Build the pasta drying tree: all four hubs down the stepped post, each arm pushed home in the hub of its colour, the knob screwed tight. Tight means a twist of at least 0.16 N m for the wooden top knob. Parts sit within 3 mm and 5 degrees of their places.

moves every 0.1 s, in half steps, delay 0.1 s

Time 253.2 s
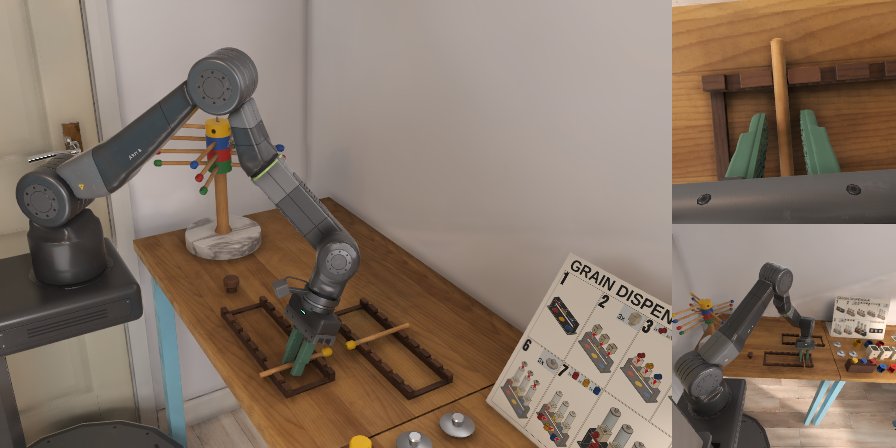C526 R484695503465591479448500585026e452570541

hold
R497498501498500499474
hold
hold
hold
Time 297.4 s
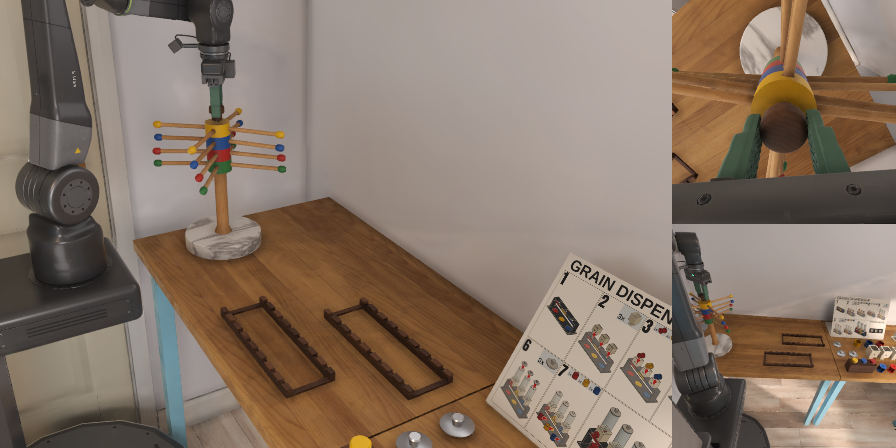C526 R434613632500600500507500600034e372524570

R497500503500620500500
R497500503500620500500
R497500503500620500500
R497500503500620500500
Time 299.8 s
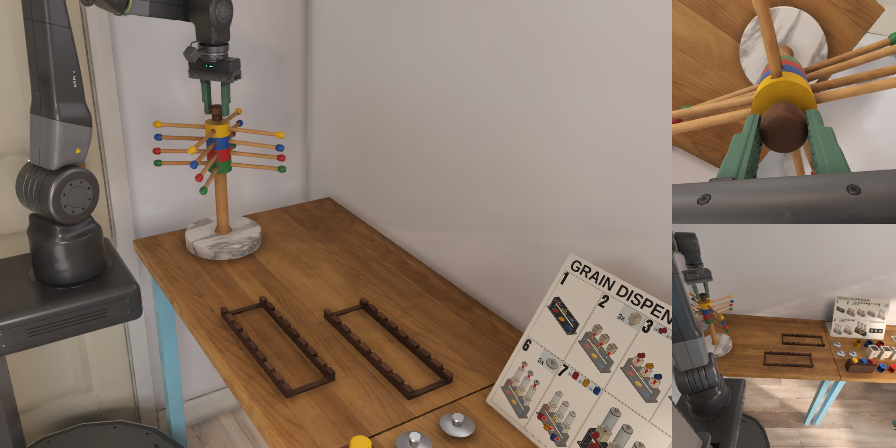C526 R434613632500600500405500532034e372524570

hold
R498500499500500500512
hold
hold
hold
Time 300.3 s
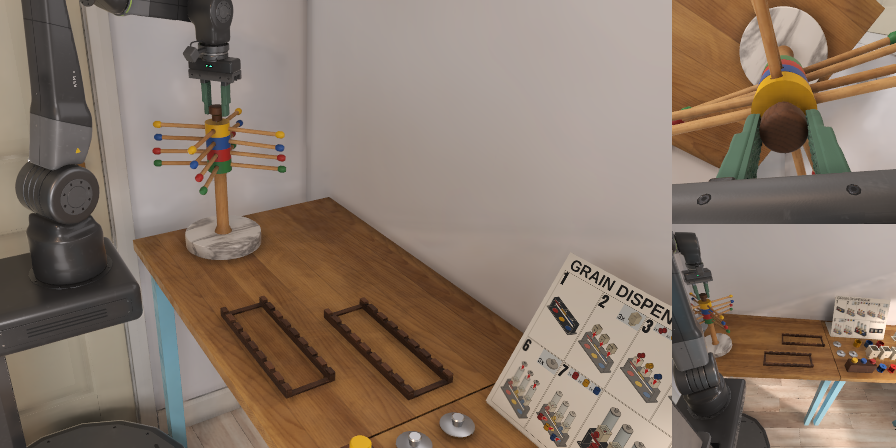C526 R433613632500600500406500533038e372524570

hold
hold
R500500500500450500500
R500500500500400500500
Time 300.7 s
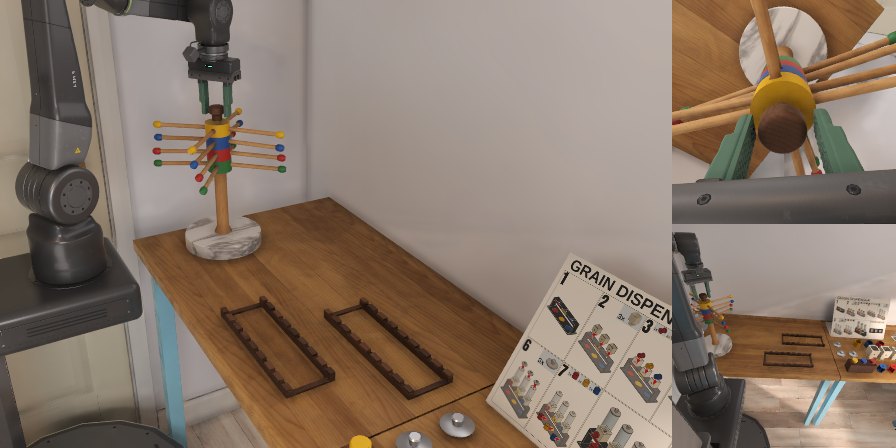C526 R433613632500600500404500529046e372524570

R499498497500382500500
R499498497500382500500
R499500497500382500500
R500500500500382500500
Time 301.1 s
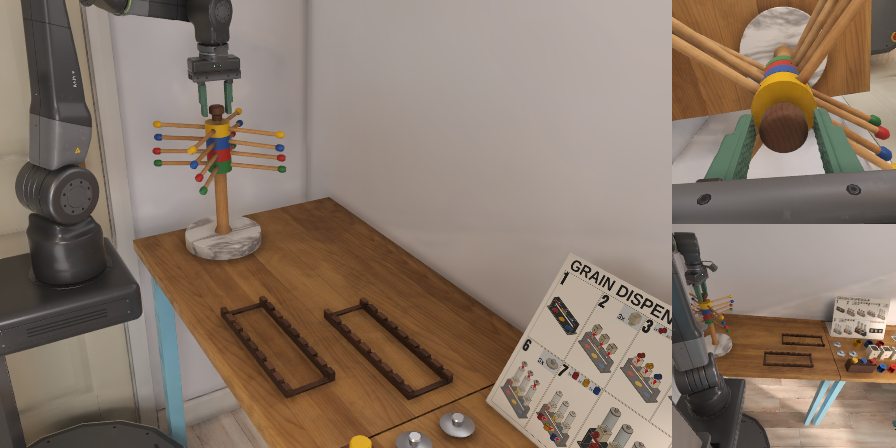C526 R433613632500600499416500445046e372524570

R500500500500382500500
R500500500500382500500
R499500497500382500500
R499498497500380500500
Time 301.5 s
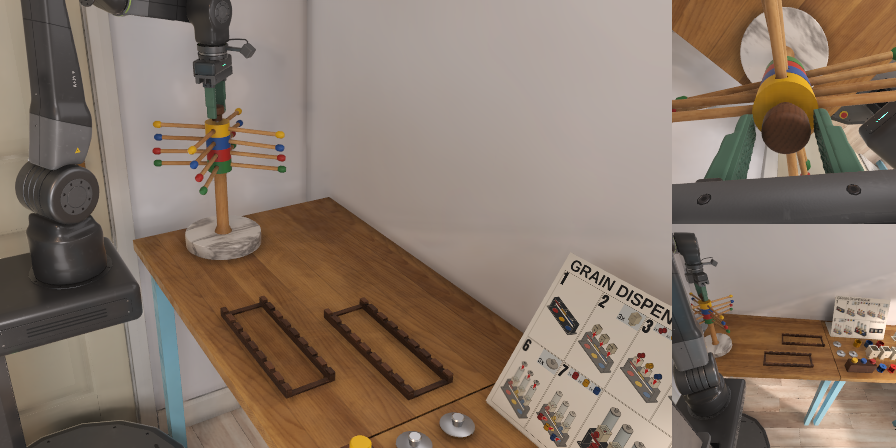C526 R433613632501600500489500401046e372524570

R501498498500380500500
R500500500499382502500
R500500500499382502500
R500500500500382500500
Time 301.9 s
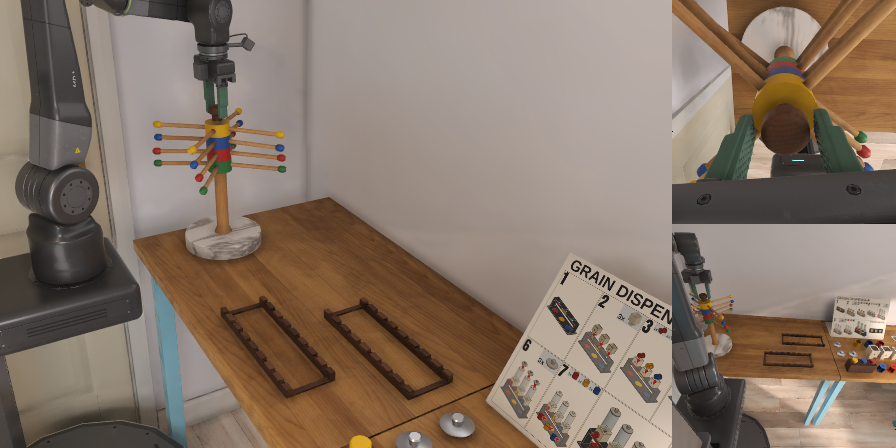C526 R433613632500600500570500429046e372524570

R499498497500382500500
R499498497500382500500
R500500500500382500500
R500500500500382500500
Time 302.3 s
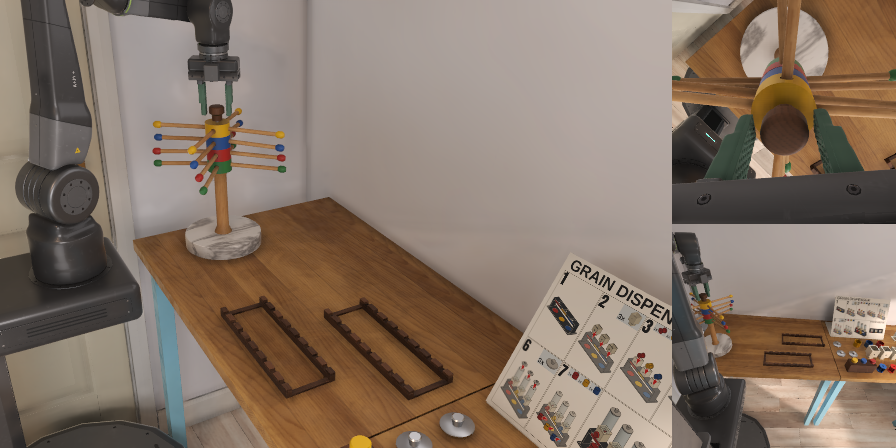C526 R433613632500600500600500509046e372524570

R498500499500380500500
R499498497500380500500
R499498497500382500500
R500500500500382500500
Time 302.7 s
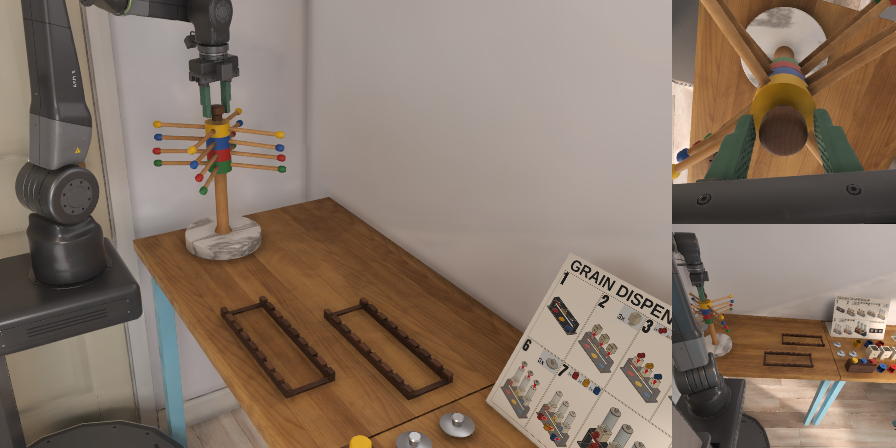C526 R433613632500600500555500583046e372524570

R500500500500382500500
R500500500500382500500
R499498497500382500500
R499500497500390500500
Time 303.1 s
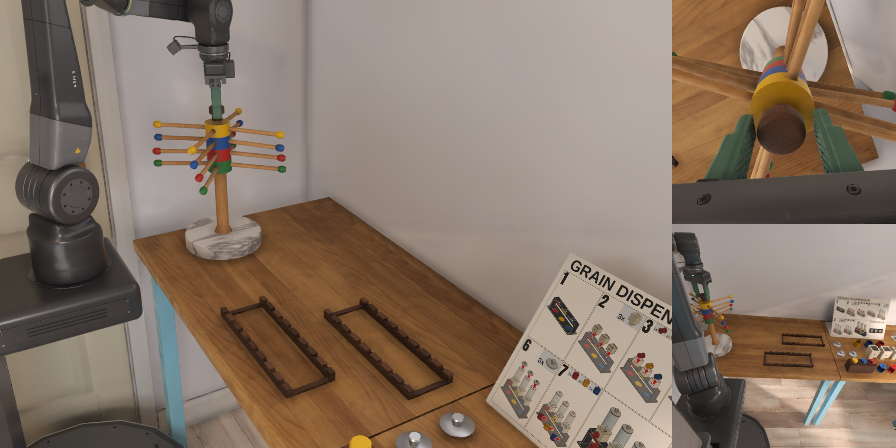C526 R433613632500600500471500596046e372524570

R499500497500430500500
R500500500500474500500
hold
hold
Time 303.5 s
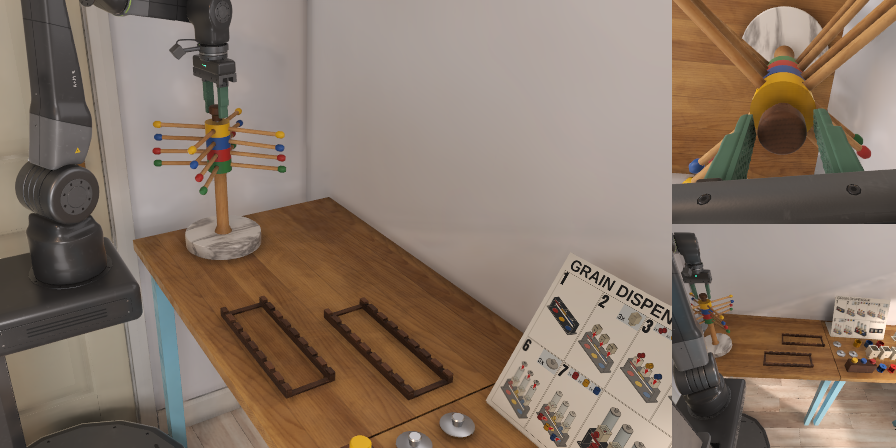C526 R433613632500600499434501575046e372524570

R499498497500500500481
hold
hold
R500500500
hold
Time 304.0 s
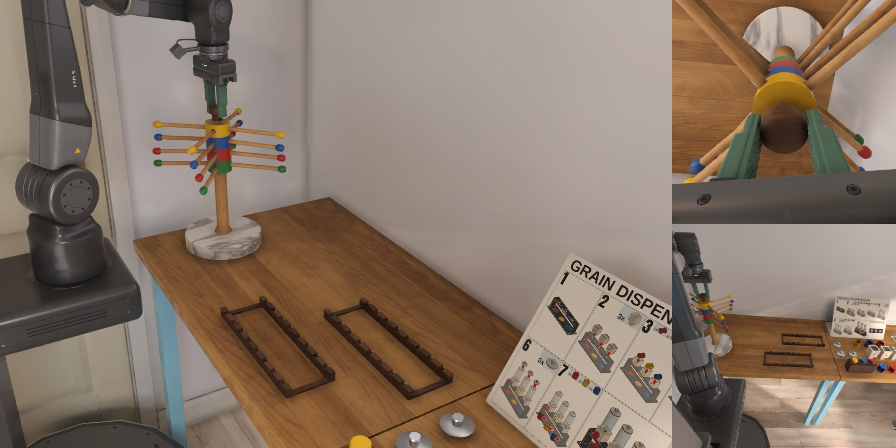C526 R433613632500600499434501575034e372524570

hold
R499500502502502501493
hold
R499500502500500500500
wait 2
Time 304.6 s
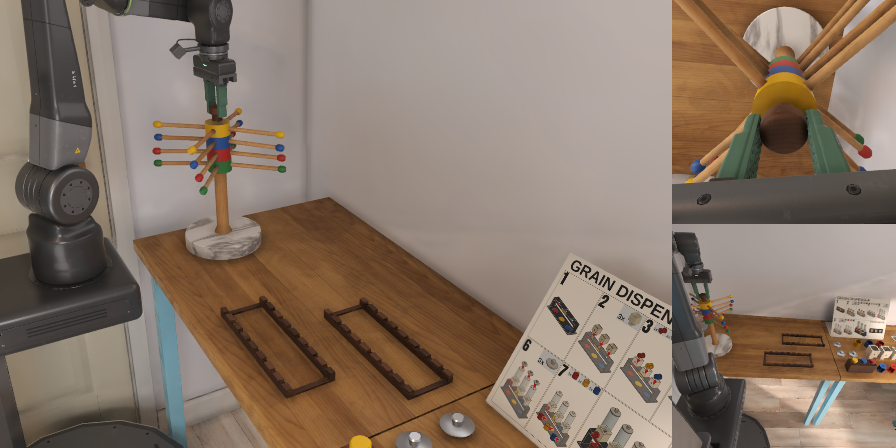C526 R433613632500600499434501575034e372524570

R499500502500548500500
R499500502502598501500
R499500502503618499500
R499500502501620498500
